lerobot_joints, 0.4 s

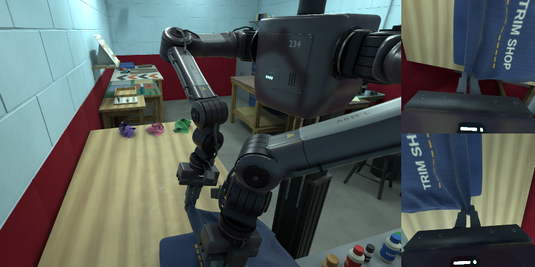R joints 94 4 -120 94 -63 -13 103, 453 6 998, 25 -5 -97, 94 -22 25, 8. L joints 94 49 -122 102 -50 -13 37, 506 229 997, 24 -5 -97, -94 22 -25, 6. Torso joints 909. Base. Camera 683 470 1463, -45 -79 -42, -87 50 0
{"right_j1.pos": 93.6, "right_j2.pos": 3.9, "right_j3.pos": -120.2, "right_j4.pos": 94.4, "right_j5.pos": -62.7, "right_j6.pos": -13.2, "right_j7.pos": 103.5, "right_grip.pos": 7, "left_j1.pos": 93.9, "left_j2.pos": 49.0, "left_j3.pos": -121.8, "left_j4.pos": 102.2, "left_j5.pos": -49.9, "left_j6.pos": -12.7, "left_j7.pos": 36.6, "left_grip.pos": 5, "t1.pos": 909.1, "forward.pos": 0.0, "left.pos": 0.0, "turn_left.pos": 0.0}

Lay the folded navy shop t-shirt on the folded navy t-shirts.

{"right_j1.pos": 89.7, "right_j2.pos": 4.0, "right_j3.pos": -121.9, "right_j4.pos": 84.1, "right_j5.pos": -58.6, "right_j6.pos": -7.7, "right_j7.pos": 94.2, "right_grip.pos": 7, "left_j1.pos": 89.4, "left_j2.pos": 40.4, "left_j3.pos": -121.0, "left_j4.pos": 89.1, "left_j5.pos": -50.5, "left_j6.pos": -6.4, "left_j7.pos": 35.1, "left_grip.pos": 2, "t1.pos": 909.1, "forward.pos": 0.0, "left.pos": 0.0, "turn_left.pos": 0.0}
